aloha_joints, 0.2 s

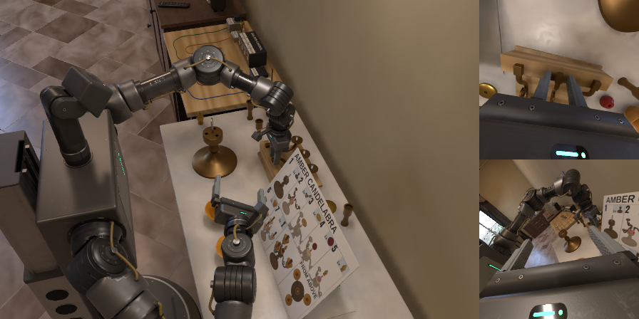R joints 46 47 -18 139 -49 4 -60, 427 -105 335, 25 97 -7, 87 -26 -42, 110. L joints 104 14 -121 65 -72 26 143, 631 206 84, -5 0 -100, -2 100 0, 32. Torso joints 646. Base. Camera 251 -832 1215, 16 67 -72, 97 -24 -1
[1.807, 0.237, -2.105, 1.141, -1.254, 0.445, 2.490, 0.29, 0.806, 0.819, -0.313, 2.432, -0.850, 0.074, -1.049, 1.00, 0.646, 0.000, 0.000, 0.000]

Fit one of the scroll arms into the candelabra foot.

[1.799, 0.237, -2.105, 1.139, -1.249, 0.439, 2.490, 0.00, 0.806, 0.819, -0.313, 2.432, -0.850, 0.073, -1.049, 1.00, 0.646, 0.000, 0.000, 0.000]
